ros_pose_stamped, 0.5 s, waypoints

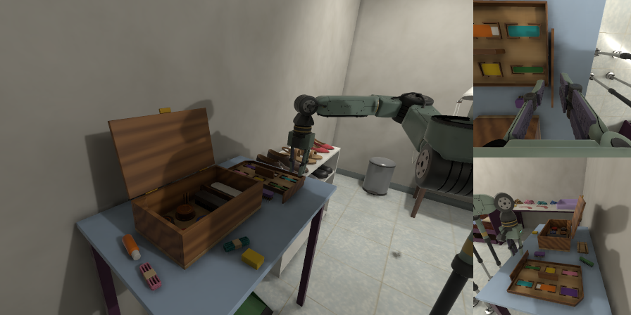R 627 -119 111, -1 0 -100, -100 -3 1, 28. Base. Camera 316 649 456, 58 -73 -36, -77 -63 3
pose: {position: {x: 0.6273, y: -0.1191, z: 0.1107}, orientation: {x: 0.717, y: -0.697, z: -0.002, w: 0.002}}
gripper: {position: 0.0276}
base: {forward: 0.0000, left: 0.0000, turn_left: 0.000}

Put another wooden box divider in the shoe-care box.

pose: {position: {x: 0.6265, y: -0.1181, z: 0.0493}, orientation: {x: 0.714, y: -0.700, z: 0.001, w: 0.000}}
gripper: {position: 0.0270}
base: {forward: 0.0001, left: 0.0000, turn_left: 0.000}
